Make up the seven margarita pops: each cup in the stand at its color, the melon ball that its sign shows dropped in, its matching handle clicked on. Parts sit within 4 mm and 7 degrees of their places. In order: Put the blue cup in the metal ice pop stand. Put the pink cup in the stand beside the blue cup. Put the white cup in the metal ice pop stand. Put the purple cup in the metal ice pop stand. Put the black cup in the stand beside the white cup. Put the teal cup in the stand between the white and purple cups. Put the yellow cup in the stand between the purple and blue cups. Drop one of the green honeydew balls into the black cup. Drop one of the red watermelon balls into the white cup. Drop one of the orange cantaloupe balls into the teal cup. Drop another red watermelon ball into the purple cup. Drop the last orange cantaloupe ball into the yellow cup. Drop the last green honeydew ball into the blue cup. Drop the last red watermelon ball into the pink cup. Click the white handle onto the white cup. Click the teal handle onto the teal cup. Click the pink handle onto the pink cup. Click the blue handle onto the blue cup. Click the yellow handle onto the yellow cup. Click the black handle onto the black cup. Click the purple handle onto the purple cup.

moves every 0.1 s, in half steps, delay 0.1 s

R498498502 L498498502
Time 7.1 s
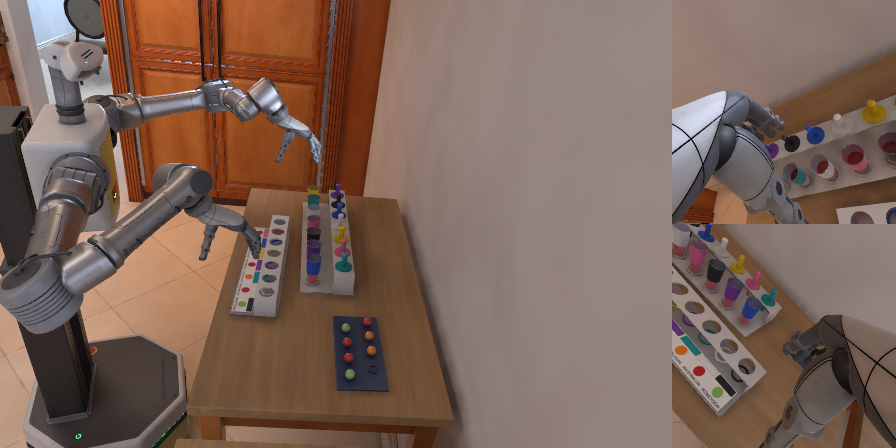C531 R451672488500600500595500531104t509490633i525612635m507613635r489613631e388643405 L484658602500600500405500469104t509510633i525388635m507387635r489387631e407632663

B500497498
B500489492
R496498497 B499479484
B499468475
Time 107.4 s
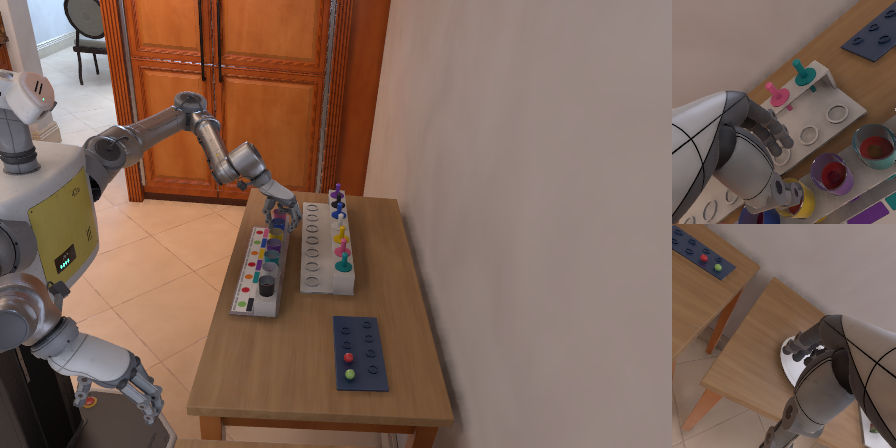C531 R428672377500600500600500495104t509490633i525612635m507613635r489613631e340643323 L476694557500600500400500503041t514478634i526421635m507421635r489457571e395637625

L544508401501512498500
L543510403499512497500
L543510403498514499500
L543510403498514499500
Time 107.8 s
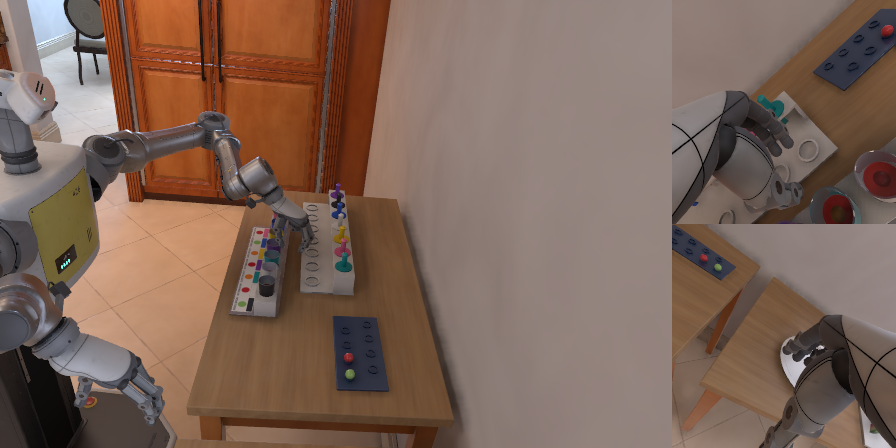C531 R429672377499600500600501495104t509490633i525612635m507613635r489613631e340643323 L486697536500600501401499512041t514478634i526421635m507421635r489457571e415647614

L545510404499512497500
L544510406501512498500e567522423
L544510406501512498500e561516422
L545510404499514497500e557518418
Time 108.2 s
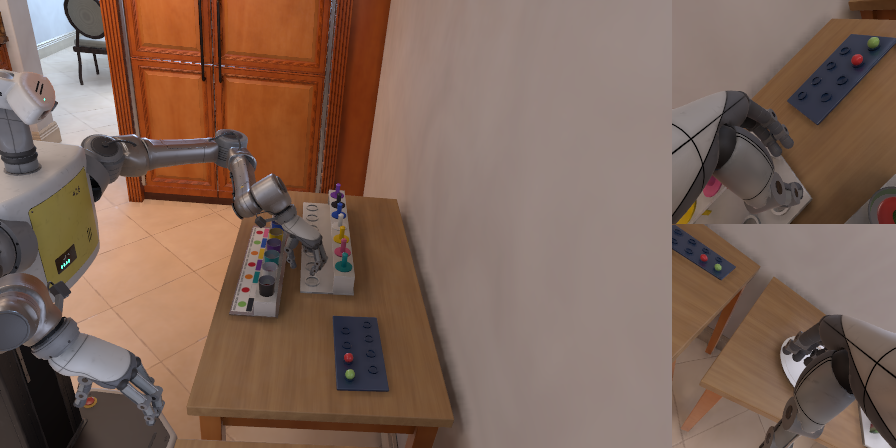C531 R429672377499600500600501495104t509490633i525612635m507613635r489613631e339643323 L497699515499600500402499521041t514478634i526421635m507421635r489457571e431653598

L544510406498514499500e551518415
L544510406498512499500e545516415
L544510406499512497500e543510410
L544510406499512497500e536508409
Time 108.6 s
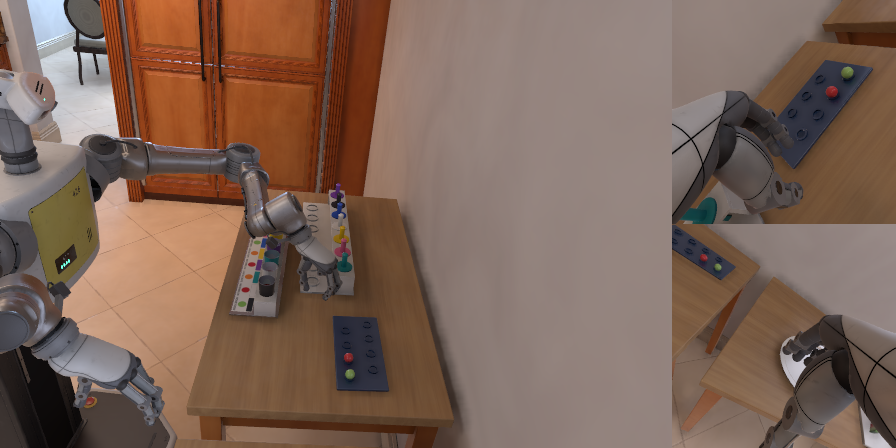C531 R429672377499600500600501495104t509490633i525612635m507613635r489613631e339643323 L508702491499600501405499532041t514478634i526421635m507421635r489457571e443656579

L546510407497512497500e531510406
L546510407497512497500e526508402
L546510407498512499500e522502396
L546508407498512499500e519498388
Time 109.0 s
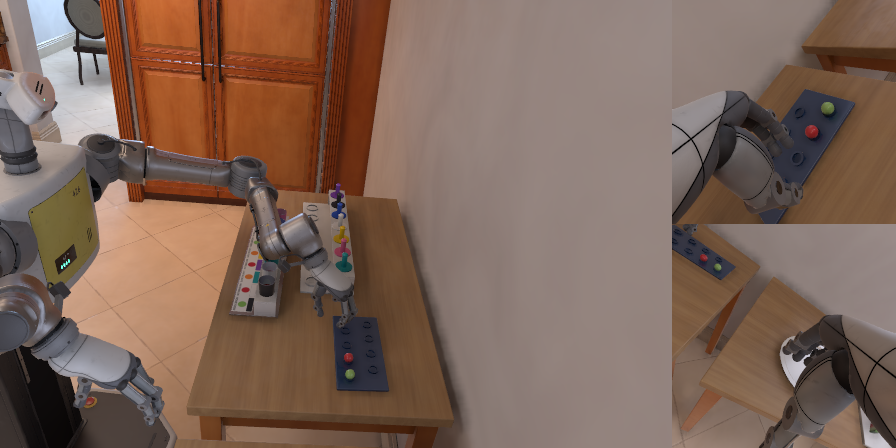C531 R429672377499600500600501495104t509490633i525612635m507613635r489613631e339643323 L518705470499600501409499541041t514478634i526421635m507421635r489457571e450657558

L545510410499512497500
L540518421497512497500
L530526439497510497500
L518532464
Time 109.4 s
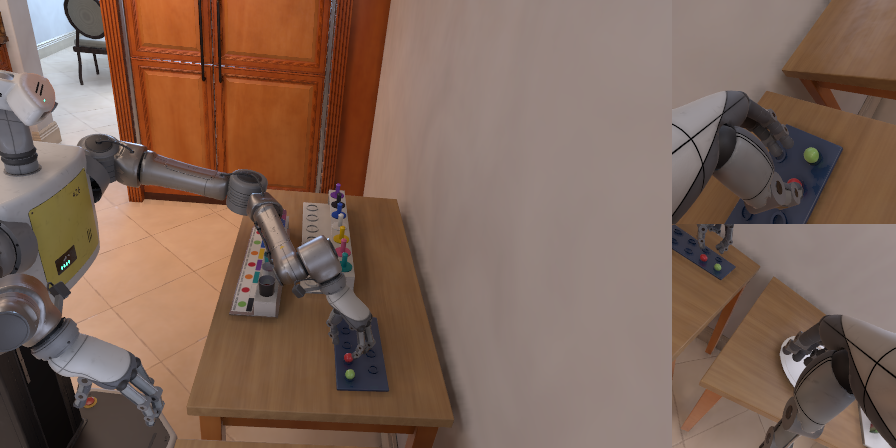C531 R429672377499600500600501495104t509490633i525612635m507613635r489613631e340643323 L528708450499600501413498549041t514478634i526421635m507421635r489457571e453657535

L509534489
L504522502
hold
hold
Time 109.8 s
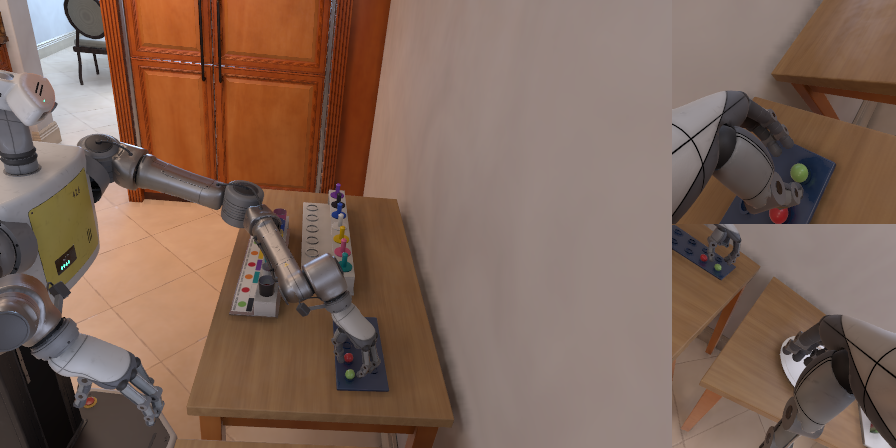C531 R429672377499600500600501495104t509490633i525612635m507613635r489613631e340643323 L530715445499600500414499551041t514478634i526421635m507421635r489457571e452660527

hold
hold
L500514504t500499500i500502500m500502500
L499528506t501495500i500505500m500505500
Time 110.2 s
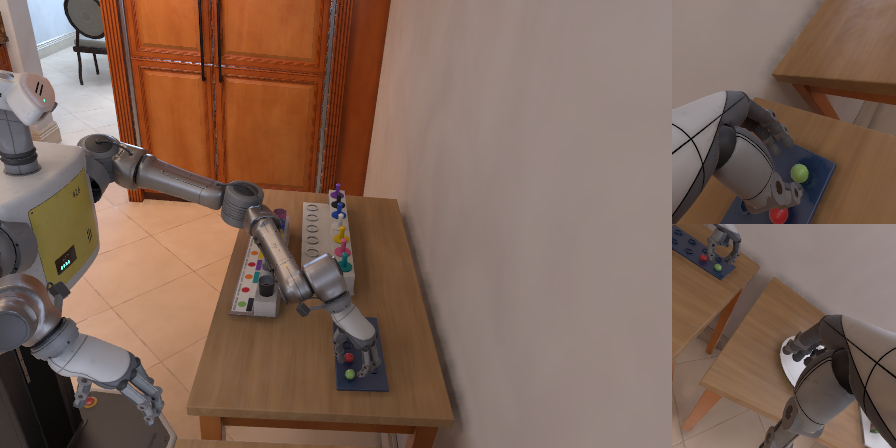C531 R429672377499600500600501495104t509490633i525612635m507613635r489613631e339643323 L530715445500600500414500551041t514478634i526421635m507421635r489457571e452660527

L498534505i500505500m500505500
L498530504t501496500i500505500m500505500
L499518502t501496500i500505500m500505500
Li500505500m500505500
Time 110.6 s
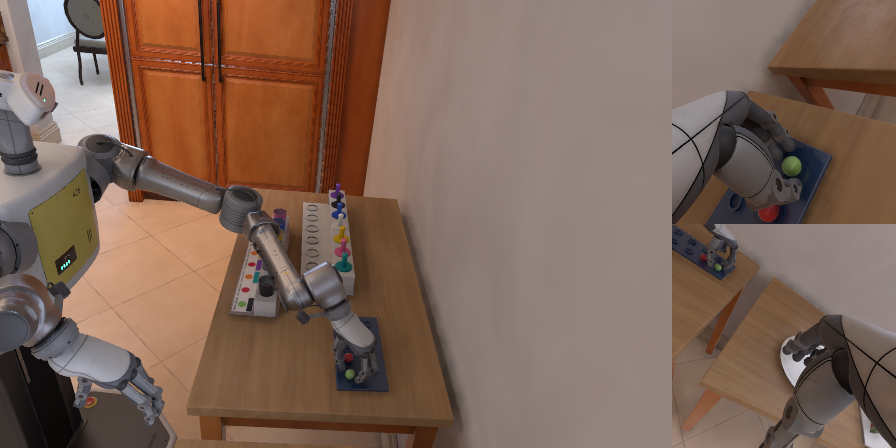C531 R429672377499600500600501495104t509490633i525612635m507613635r489613631e340643323 L531722445500600500414500551031t515473634i526426635m507426635r489457571e451664526

Lt501496500i500505500m500505500
Lt501496500i500505500m500505500
L497498503i500505500m500505500
Lt500499500i500506500m500505500
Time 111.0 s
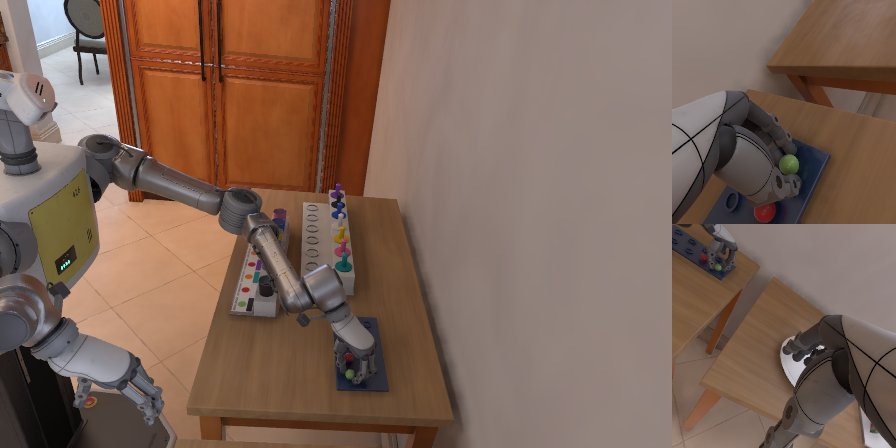C531 R429672377499600500600501495104t509490633i525612635m507613635r489613631e340643323 L531723445500600500414500551021t515469634i526432636m507432636r489457571e451665526

Lt500501500i499501500m500505500
L497496503m500506500
L497482503t500497499i499504499m500502499
L496464505t501491498i499507498m500504497r500500499e505476502
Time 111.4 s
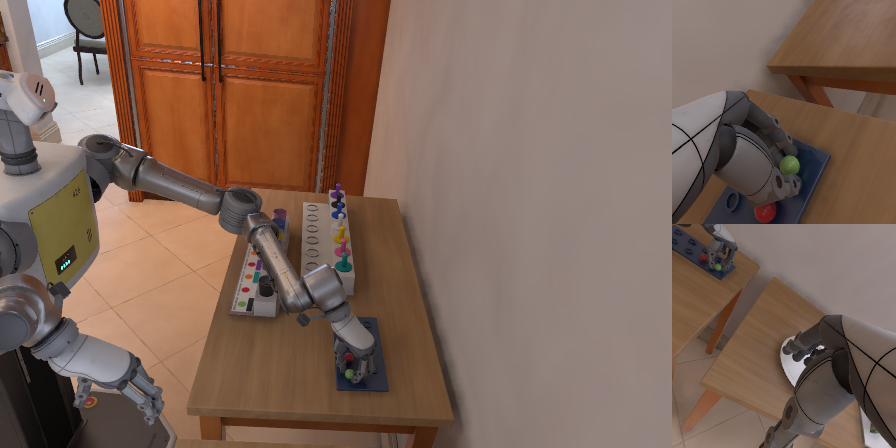C531 R429672377499600500600501495104t509490633i525612635m507613635r489613631e340643323 L531722445500600500414500551018t515470634i525434636m507437637r489457571e451665526

L490446517t501487497i499508498m500504497r500500497
L483438538t501488497i499506498
L471454564t501488497r500500497
L462470586t501487497i499507498m500504498r500500497
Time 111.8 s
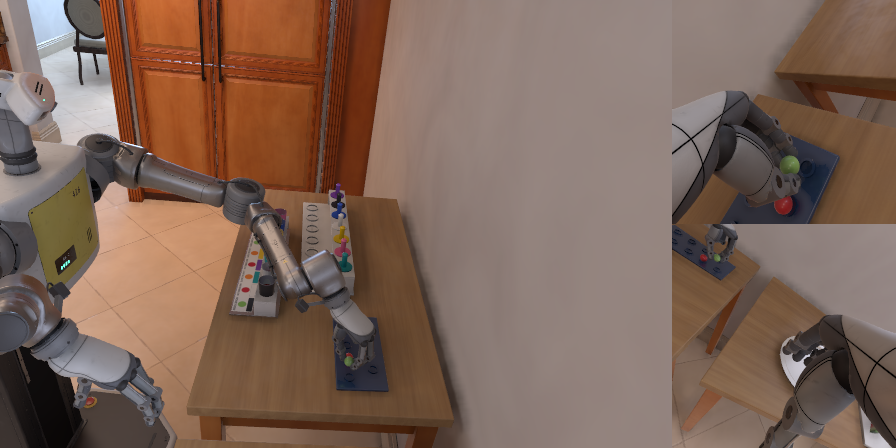C531 R429672377499600500600501495104t509490633i525612635m507613635r489613631e339643323 L530714447500600500414500551015t515468634i525436636m507438635r489456569e452659533

L458482598t501486496i499508497m500505497r500500497
L458484599t501485496i499509497r500500497e486492605
L456486599t501485496r500499497e481486601
L456486599t501485496m499505498r500499497
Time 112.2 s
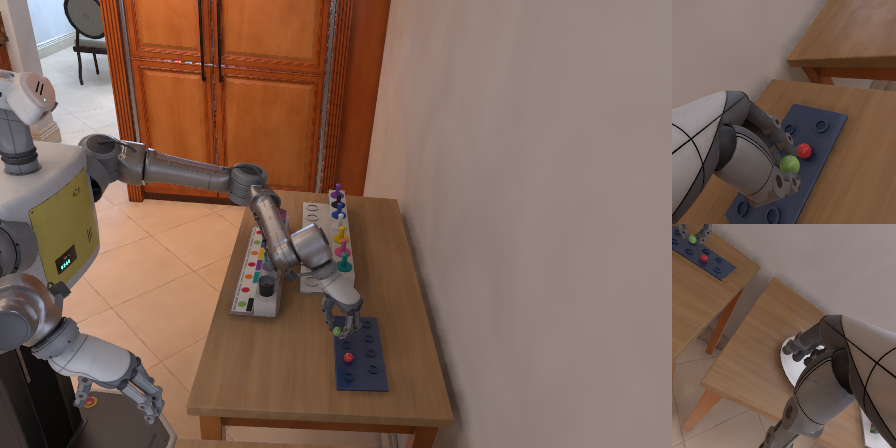C531 R429672377499600500600501495104t509490633i525612635m507613635r489613631e339643323 L522708465501600500414501551014t516468634i526436636m507438635r489456565e450658557

L457484601t501485496
L457486601t501486496r500499498
L455486600t501486496
L455486600t501486496r500499499
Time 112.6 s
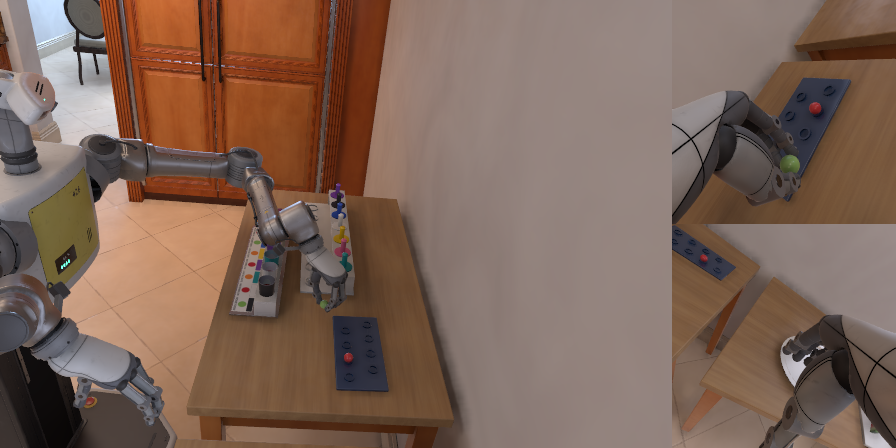C531 R429672377499600500600501495104t509490633i525612635m507613635r489613631e339643323 L512705489501600500414501551014t516467634i527436636m506439634r489455562e443657579

L457486601t501486496r500499499
L457486601t501486496e443470582
L458486599t501486496m500504499
L457486601t501486496
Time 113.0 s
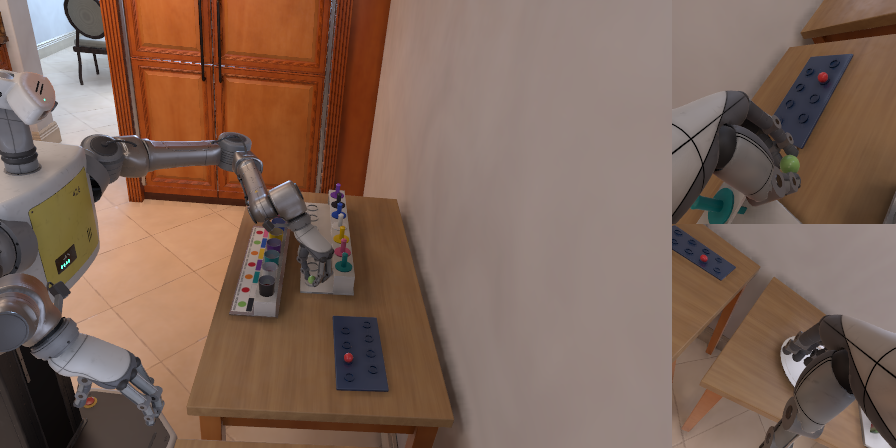C531 R429672377499600500600501495104t509490633i525612635m507613635r489613631e339643323 L503702510501600500414501551014t516467634i527436636m506439634r489454560e431652598

L455486600t501486496
L456486599t501486496
L458484599t501486496i497510497
L458484599t501486496
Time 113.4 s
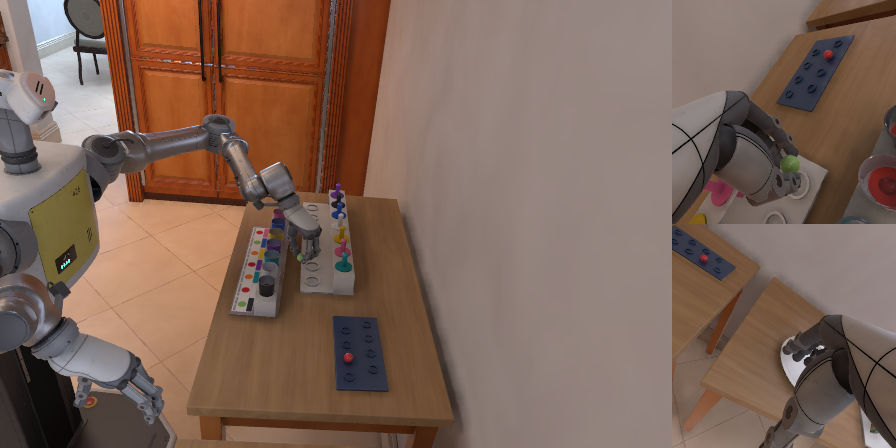C531 R429672377499600500600501495104t509490633i525612635m507613635r489613631e339643323 L495700528501600500414501551014t516467634i527436636m506439635r489454560e416645613

L456486599t501486496
L456486599t501486496
L457484597t501486496
L457486595t501486496
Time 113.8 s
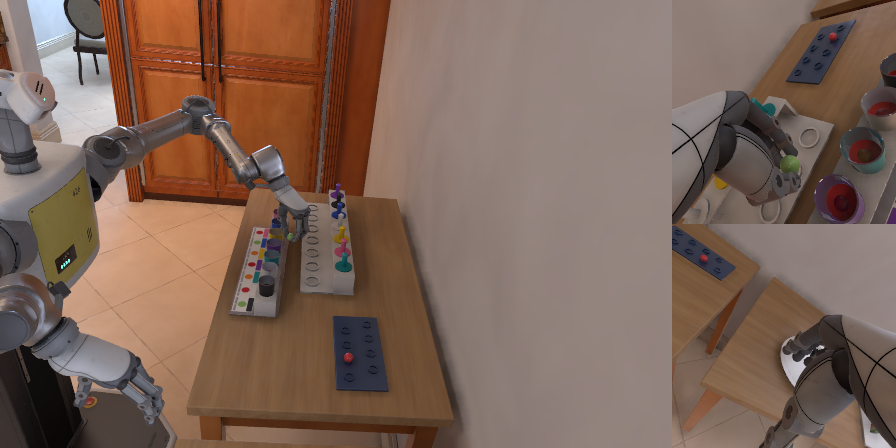C531 R429672377499600500600501495104t509490633i525612635m507613635r489613631e339643323 L485696552501600500414501551014t516467634i526436636m506439635r489454560e397635624

L457486595t501486496
L458488593t501486496
L466498577t501486496
L475508557t501486496
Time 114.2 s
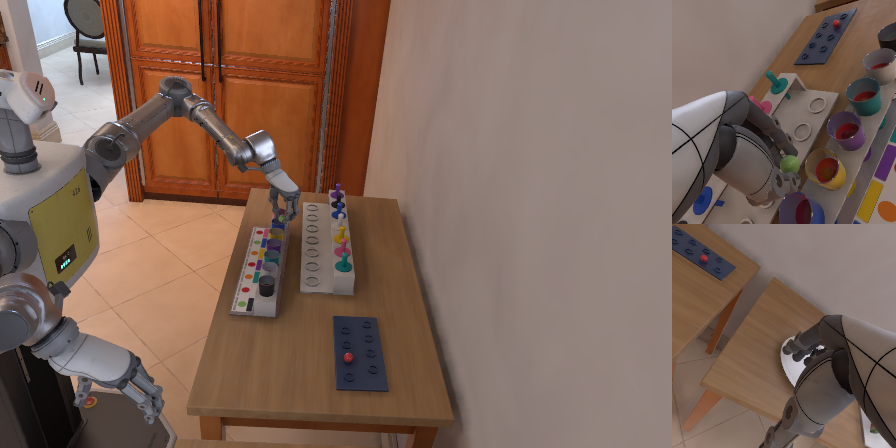C531 R429672377499600500600501495104t509490633i525612635m507613635r489613631e339643323 L476694572500600500414501551014t516467634i526436636m506439635r489454560e379624629

L485522533t501486496
L493530515t501486496
L498522504t501486496
Lt501486496
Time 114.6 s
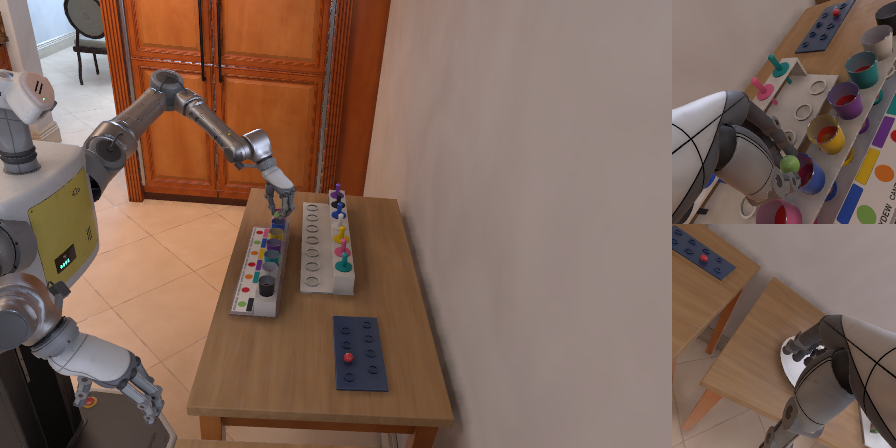C531 R429672377499600500600501495104t509490633i525612635m507613635r489613631e340643323 L472698581500600500414500551014t516467634i526436636m506439635r489454560e374621629

Lt501486496
Lt501486496
Lt501486496
Lt501486496m500503498
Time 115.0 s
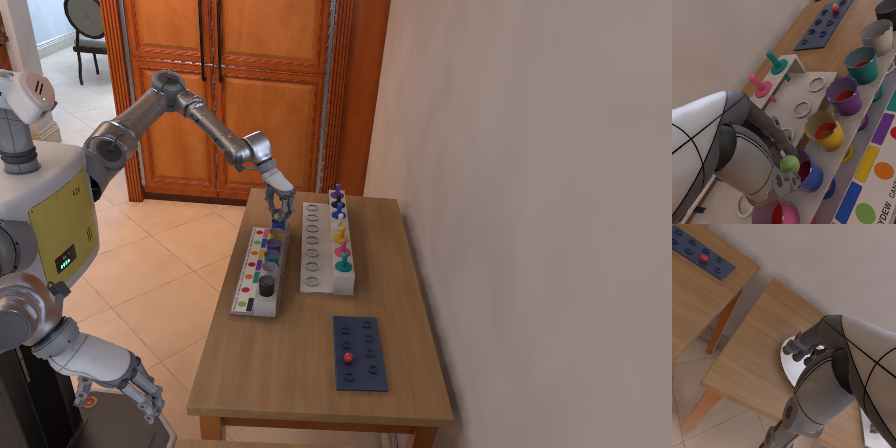C531 R428672377499600500600501495104t509490633i525612635m507613635r489613631e340643323 L472699581500600500414500551014t516467634i526436636m506439635r489454560e375622629

Lt501486496
L498498499t501486496m500503499
Lt501486496
Lt501486496
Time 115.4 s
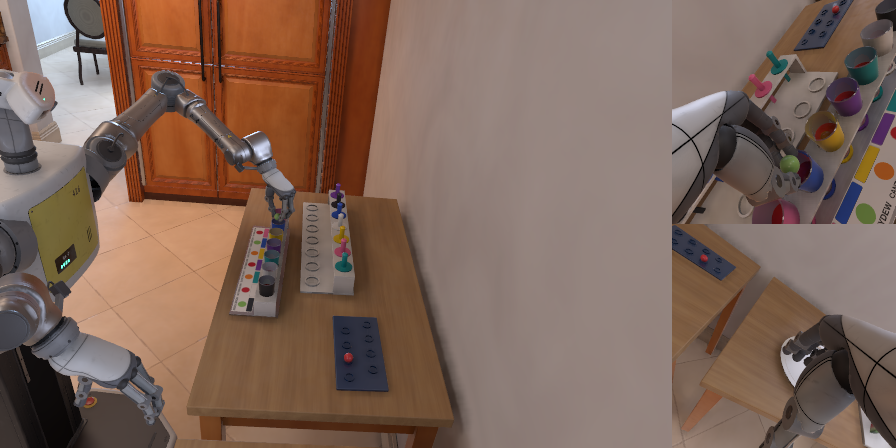C531 R429672377499600500600501495104t509490633i525612635m507613635r489613631e340643323 L472699581500600500414500551014t516467634i526436636m506438635r489454560e375622629

Lt501486496
Lt501486496i498511496
Lt500493498i499505498m500502499
L498500499t500499500i500500501m500501500
Lt500501500i500499500m500499500
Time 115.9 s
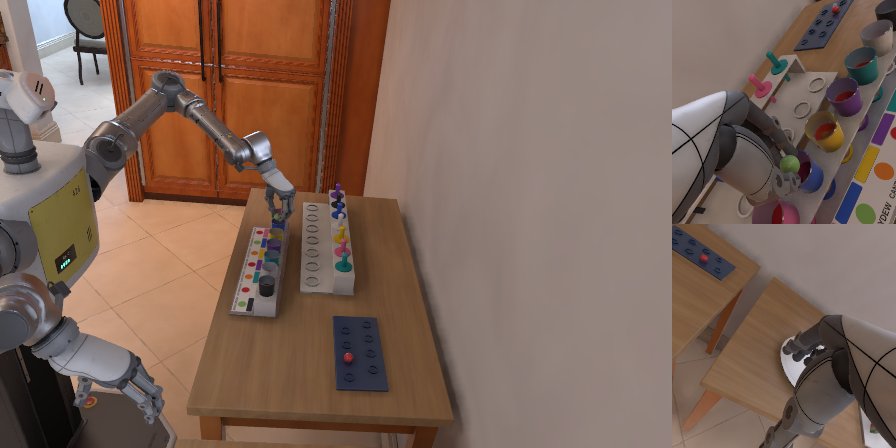C531 R429672377499600500600501495104t509490633i525612635m507613635r489613631e339643323 L472699581500600500414500551014t516467634i526436636m506439635r489454560e375622629

Lm500499500
Lt500501499i500499499m500499499
Lt500501500m500498500
Lt499504500i499495500m500494500r500500501
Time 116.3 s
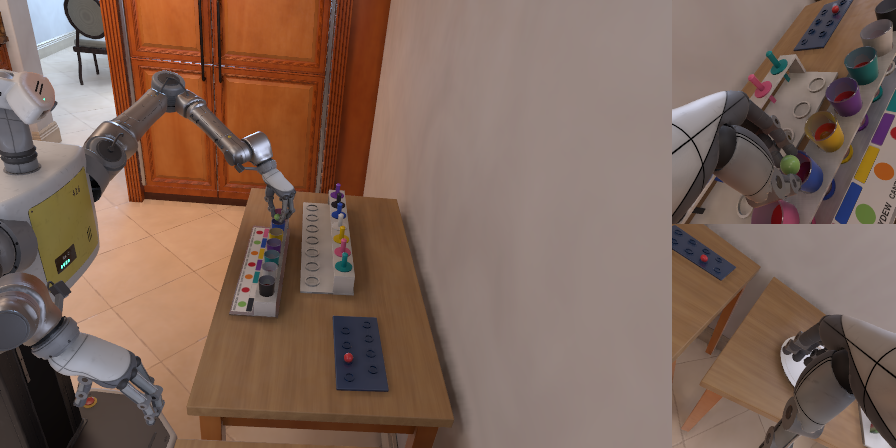C531 R429672377499600500600501495104t509490633i525612635m507613635r489613631e340643323 L472699580500600500414500551018t515469634i526434636m506437635r489454560e375622629

Lt499507500i499490499m500488500r500502505
L498490499t498509500i500489500m500487500r500501506
L500474496i500492500m500490500r500501506
L506470481r500501506
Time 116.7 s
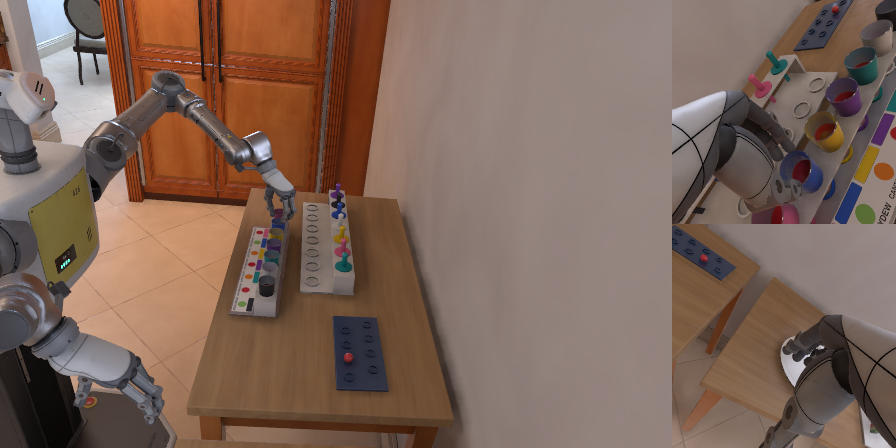C531 R429672377499600500600501495104t509490633i525612635m507613635r489613631e339643323 L472699580500600500414500551035t514476634i525424635m506426635r489455564e375622629

L517478457t500499500i500499500
L529494434r500501503e553530495
L540504415e573540489
L543508403e588552480
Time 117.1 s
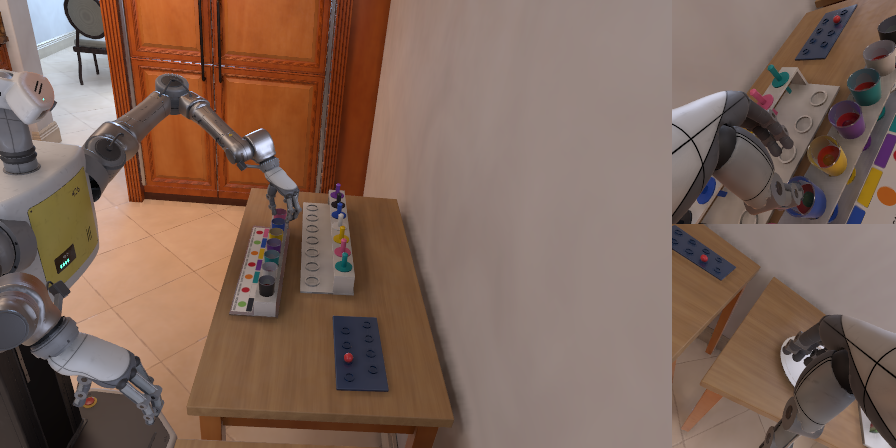C531 R428672377500600500600500495104t509490633i525612635m507613635r489613631e339643323 L475694574500600500414500551042t514479634i525421636m506421635r489456570e380624628

L544510401
L543510403
L542510402
L542510401
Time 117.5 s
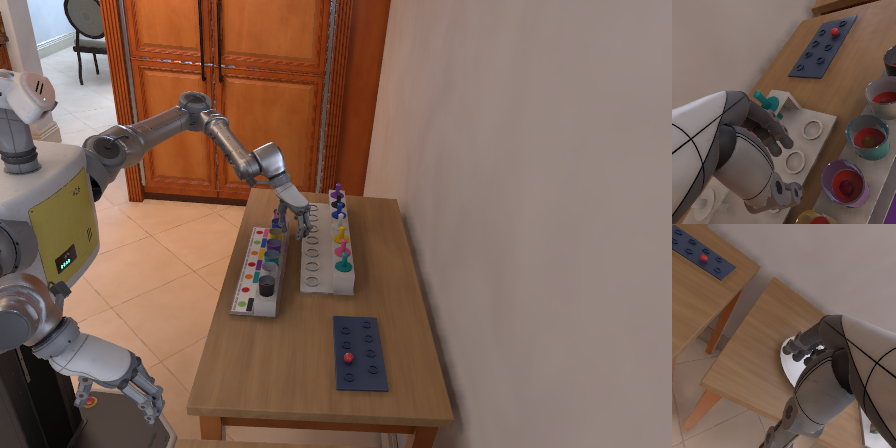C531 R429672377499600500600501495104t509490633i525612635m507613635r489613631e340643323 L486697551499600500414499551041t514478634i525421636m506421635r489457571e399636623

L544510401
L544510401
L543510403e581534431
L543510403
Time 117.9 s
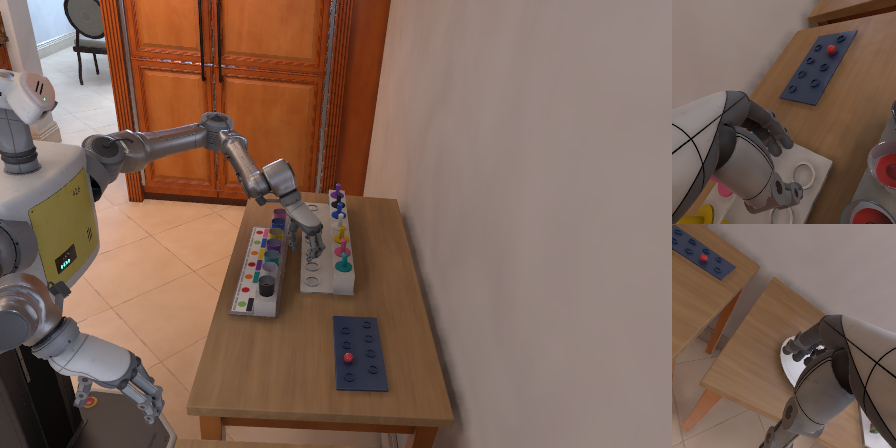C531 R429672377499600500600501495104t509490633i525612635m507613635r489613631e339643323 L496700529499600500414499551041t514478634i525421636m506421635r489457571e418646611

L543510403
L543510403
L543510403
L543510403
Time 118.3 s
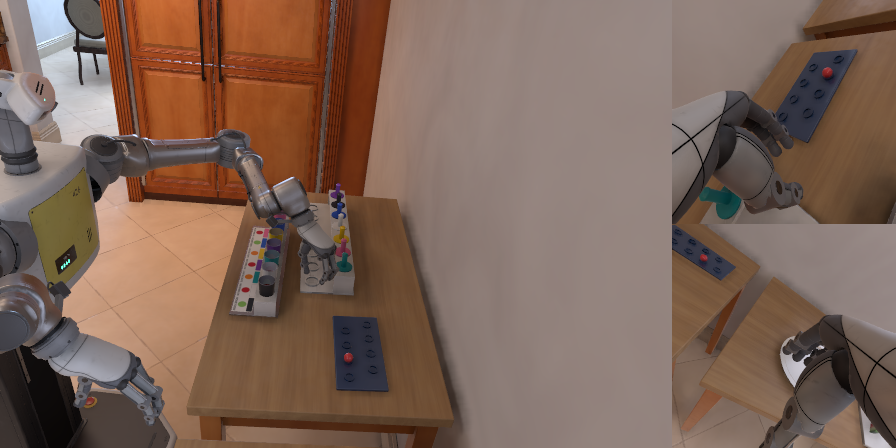C531 R429672377499600500600501495104t509490633i525612635m507613635r489613631e339643323 L506702508499600500414499551041t514478634i525421636m506421635r489457571e434652595

L543510405e550514408
L544510406e545510404
L545510404e542510396
L544510406e534512395
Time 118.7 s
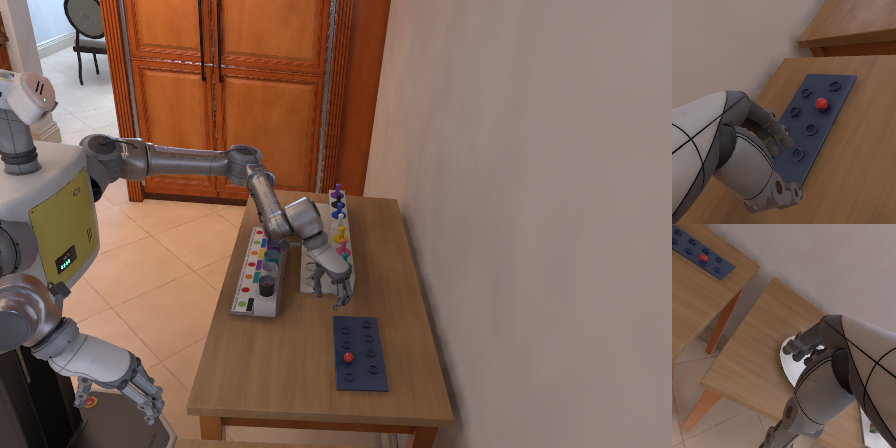C531 R429672377499600500600501495104t509490633i525612635m507613635r489613631e339643323 L516705486499600500414499551041t514478634i525421636m506421635r489457571e445655574

L544510406e530508389
L542514411e522504392
L534522423e514510401
L526528448
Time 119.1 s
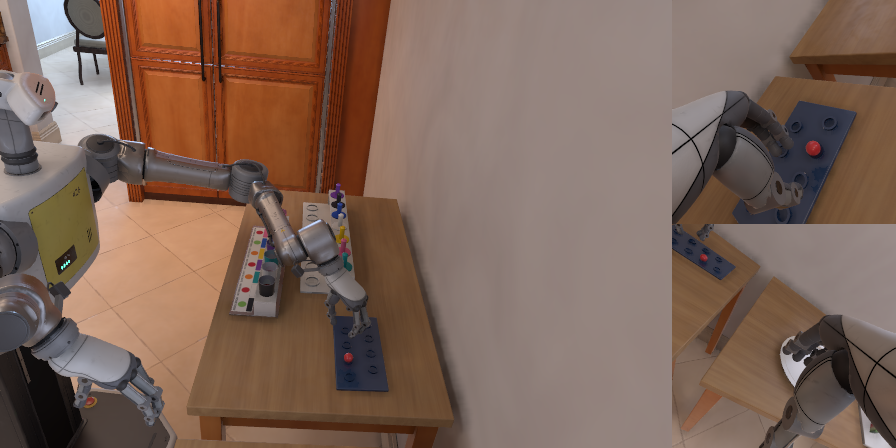C531 R429673377499600500600501495104t509490633i525612635m507613635r489613631e339643323 L525707468499600500414499551041t514478634i525421636m506421635r489457571e452657551

L513536475
L504528495
L500514504
hold
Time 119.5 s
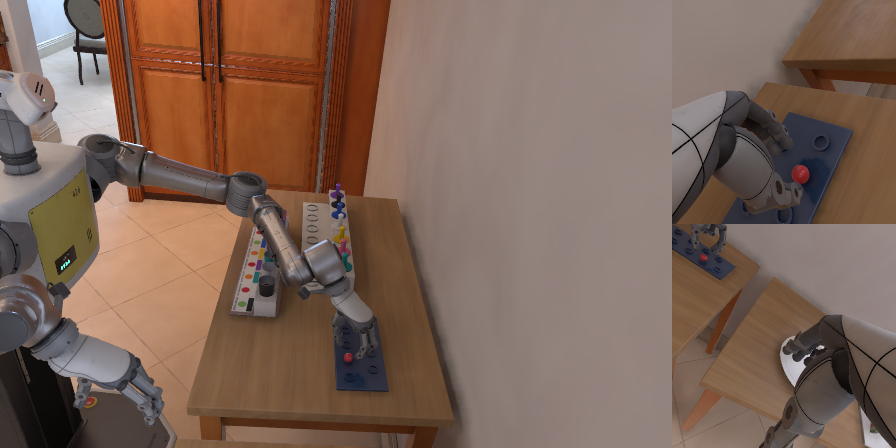C531 R429672377499600500600501495104t509490633i525612635m507613635r489613631e340643323 L530714457499600500414499551041t514478634i525421636m506421635r489457571e452660540

hold
hold
hold
hold
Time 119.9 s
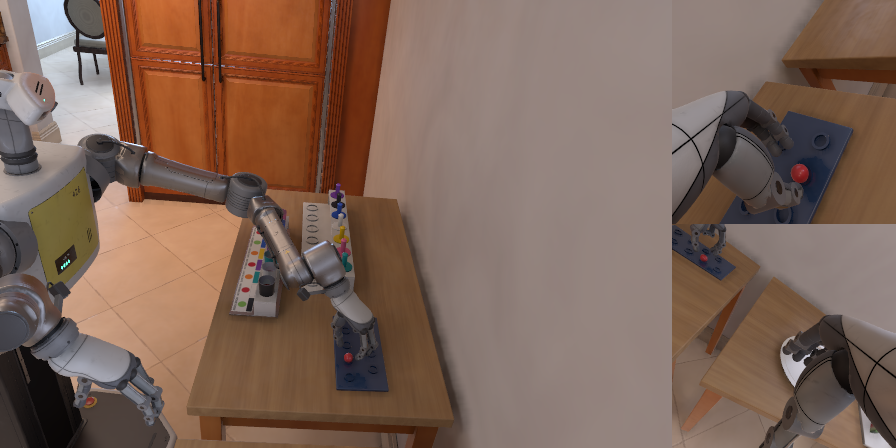C531 R429672377499600500600501495104t509490633i525612635m507613635r489613631e339643323 L530715458500600500414500551041t514478634i525421636m506421635r489457571e452661541

L498498505
hold
hold
hold
L499512502t501497500i500505500m500503500
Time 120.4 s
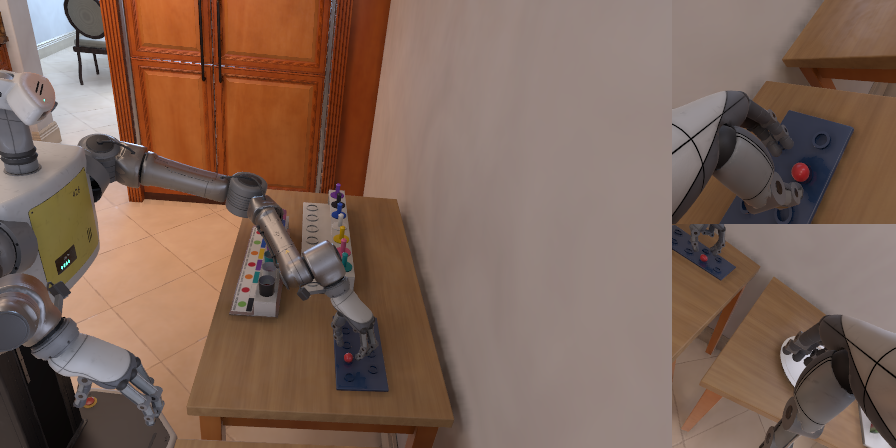C531 R429672377499600500600501495104t509490633i525612635m507613635r489613631e339643323 L530715458500600500414500551041t514478634i525421636m506421635r489457571e452661541

L499526502t501495500i500506500m500505500
L497532503i500506500
L497528503t501496500i500506500m500505500
L497518503t501496500i500506500m500505500
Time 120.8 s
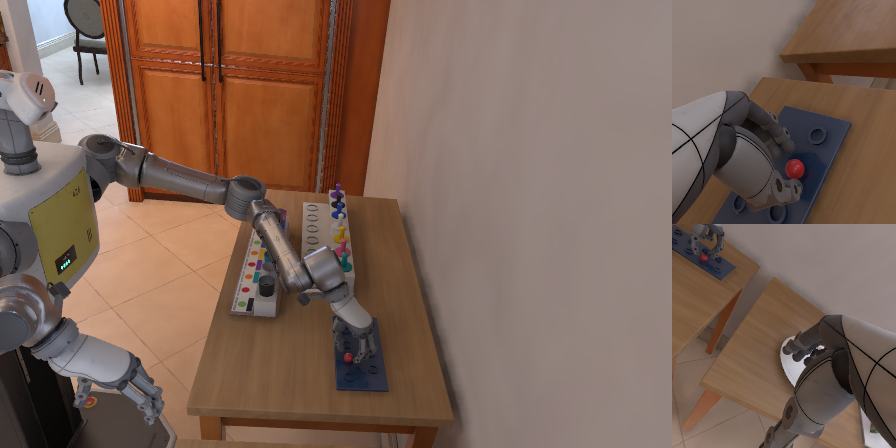C531 R429672377499600500600501495104t509490633i525612635m507613635r489613631e339643323 L530719458500600500414500551033t515474634i525426636m506425635r489457571e452663540

Li500506499m500505500
Lt501496500i500506499m500505500
Lt501496500i500505500m500505500
Lt501496500i500499500m500505500
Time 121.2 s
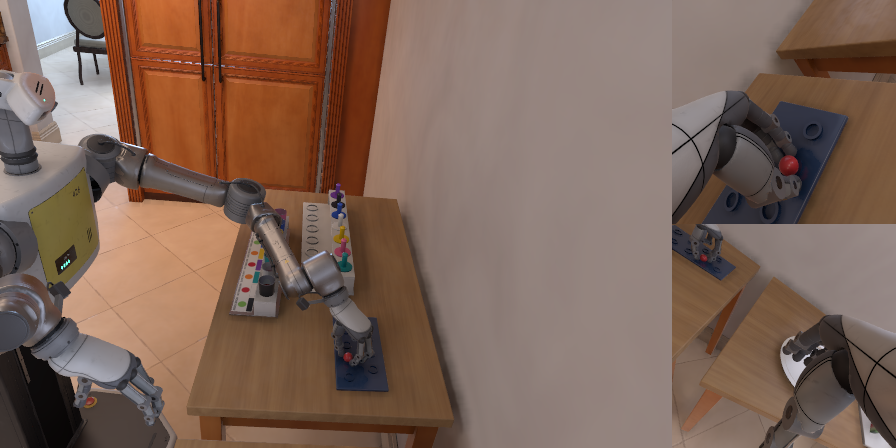C531 R429672377499600500600501495104t509490633i525612635m507613635r489613631e339643323 L530722458500600500414500551021t515470634i526434635m506431635r489457571e451665540

L498494504t500501500m500505500
L498480504m500505500
L498464505t501494499i500505500m500501499
L488454521t501487497i499507499m500502498r500500497
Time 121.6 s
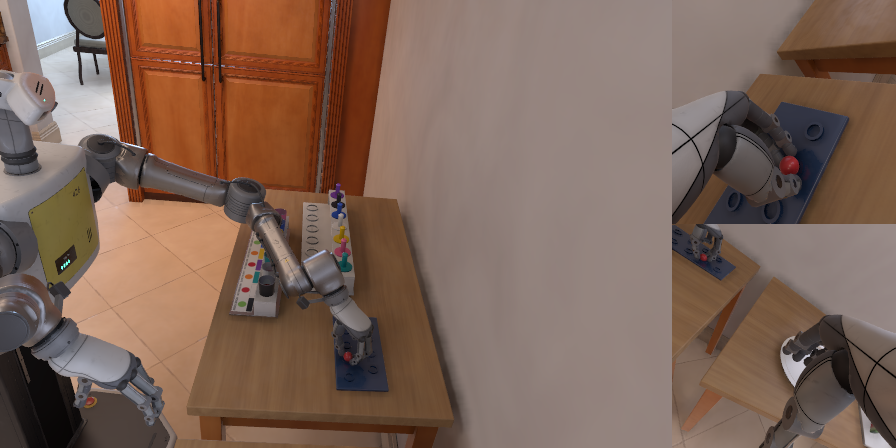C531 R429672377499600500600501495104t509490633i525612635m507613635r489613631e339643323 L530722458500600500414500551019t515469634i526433635m506435636r489457571e451664540

L480452539t501490498i499505499m500500499
L470464568t501492498m500503498r500500497e495482575
L463478588t501491498i499506498m500504498r500500497e486486595
L458484599t501490497r500500497
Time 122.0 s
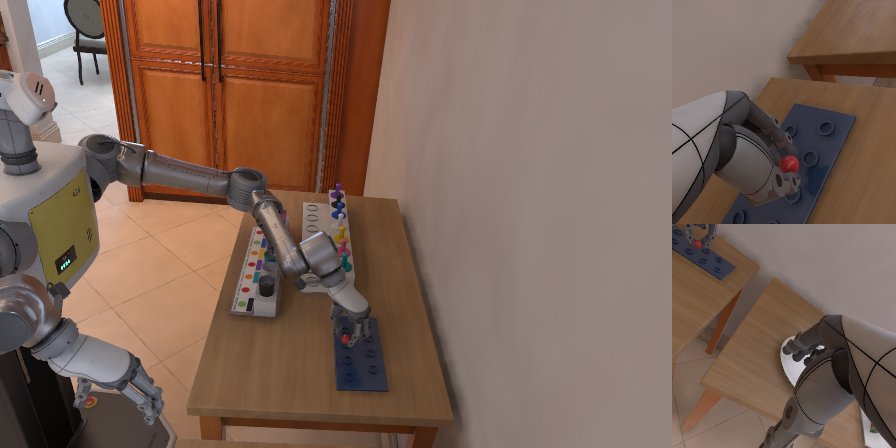C531 R429672377499600500600501495104t509490633i525612635m507613635r489613631e339643323 L527712464501600500414501551016t516467634i526434636m506435635r489457568e451660552

L457484601t501488497i499507498r500500497
L457486601t501487496i499508497m500505498r500499497
L457484601t501486496r500499497
L455484600t501486496r500499497
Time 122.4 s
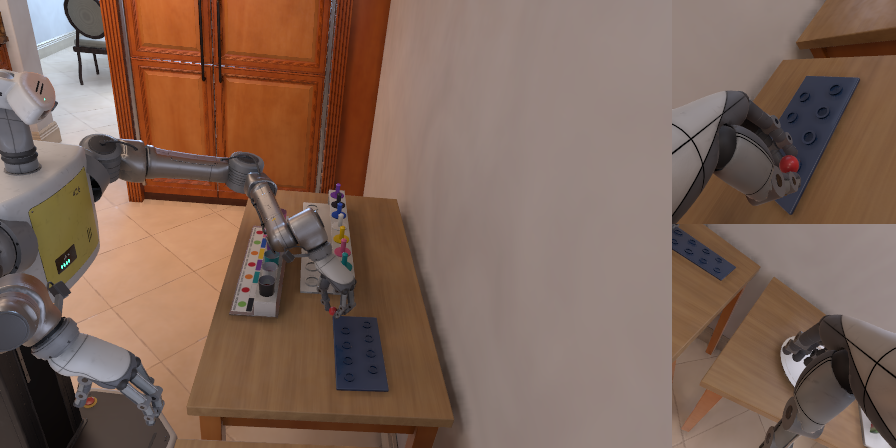C531 R429672377499600500600501495104t509490633i525612635m507613635r489613631e339643323 L518709487501600500414501551015t516467634i526435636m507436635r489456564e445659574

L455486600t501487496r500499498e455474585
L457486601t501487496
L457484601t501487496r500498499
L457484601t501487496
